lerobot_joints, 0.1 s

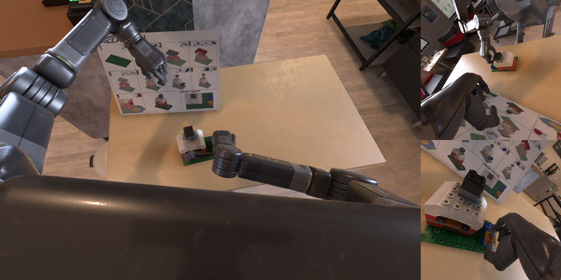R joints 26 21 -81 112 -8 -86 79, 303 0 35, 0 1 -100, 100 7 0, 3, tips 17 33 106, 19 58 108, 6 44 66, -10 41 59, -22 41 54. L joints 59 35 -54 62 96 -98 -98, 484 235 173, 0 0 -100, 50 87 0, 17, tips 16 -24 107, 17 -69 108, 6 -43 74, -10 -41 66, -21 -39 59. Torso joints 344. Base. Head 5 66. Camera 54 6 692, 39 3 -92, 9 -100 0
{"right_j1.pos": 25.9, "right_j2.pos": 21.4, "right_j3.pos": -80.7, "right_j4.pos": 111.7, "right_j5.pos": -7.9, "right_j6.pos": -86.0, "right_j7.pos": 78.7, "right_grip.pos": 3, "right_thumb_x.pos": 16.9, "right_thumb_y.pos": 32.9, "right_thumb_z.pos": 106.4, "right_index_x.pos": 18.8, "right_index_y.pos": 58.0, "right_index_z.pos": 107.8, "right_middle_x.pos": 6.5, "right_middle_y.pos": 44.1, "right_middle_z.pos": 65.9, "right_ring_x.pos": -9.8, "right_ring_y.pos": 41.3, "right_ring_z.pos": 59.4, "right_little_x.pos": -21.7, "right_little_y.pos": 40.8, "right_little_z.pos": 53.5, "left_j1.pos": 58.8, "left_j2.pos": 34.9, "left_j3.pos": -53.5, "left_j4.pos": 62.0, "left_j5.pos": 96.3, "left_j6.pos": -98.2, "left_j7.pos": -98.4, "left_grip.pos": 18, "left_thumb_x.pos": 16.5, "left_thumb_y.pos": -24.1, "left_thumb_z.pos": 107.0, "left_index_x.pos": 17.0, "left_index_y.pos": -69.4, "left_index_z.pos": 107.6, "left_middle_x.pos": 6.3, "left_middle_y.pos": -43.2, "left_middle_z.pos": 74.2, "left_ring_x.pos": -9.8, "left_ring_y.pos": -40.7, "left_ring_z.pos": 66.2, "left_little_x.pos": -21.1, "left_little_y.pos": -39.4, "left_little_z.pos": 59.1, "t1.pos": 344.5, "forward.pos": 0.0, "left.pos": 0.0, "turn_left.pos": 0.0, "pan.pos": 4.9, "tilt.pos": 66.1}

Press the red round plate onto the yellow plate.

{"right_j1.pos": 25.9, "right_j2.pos": 21.0, "right_j3.pos": -80.8, "right_j4.pos": 110.7, "right_j5.pos": -7.6, "right_j6.pos": -86.1, "right_j7.pos": 78.4, "right_grip.pos": 0, "right_thumb_x.pos": 17.8, "right_thumb_y.pos": 35.5, "right_thumb_z.pos": 104.6, "right_index_x.pos": 19.2, "right_index_y.pos": 53.8, "right_index_z.pos": 106.1, "right_middle_x.pos": 6.5, "right_middle_y.pos": 44.1, "right_middle_z.pos": 65.8, "right_ring_x.pos": -9.8, "right_ring_y.pos": 41.4, "right_ring_z.pos": 59.3, "right_little_x.pos": -20.9, "right_little_y.pos": 40.0, "right_little_z.pos": 54.2, "left_j1.pos": 58.9, "left_j2.pos": 34.8, "left_j3.pos": -53.5, "left_j4.pos": 61.9, "left_j5.pos": 96.3, "left_j6.pos": -98.2, "left_j7.pos": -98.4, "left_grip.pos": 18, "left_thumb_x.pos": 16.5, "left_thumb_y.pos": -24.2, "left_thumb_z.pos": 106.9, "left_index_x.pos": 16.9, "left_index_y.pos": -69.4, "left_index_z.pos": 107.5, "left_middle_x.pos": 6.3, "left_middle_y.pos": -43.2, "left_middle_z.pos": 74.3, "left_ring_x.pos": -9.8, "left_ring_y.pos": -40.6, "left_ring_z.pos": 65.4, "left_little_x.pos": -21.7, "left_little_y.pos": -39.3, "left_little_z.pos": 59.1, "t1.pos": 344.1, "forward.pos": 0.0, "left.pos": 0.1, "turn_left.pos": 0.0, "pan.pos": 5.0, "tilt.pos": 66.0}
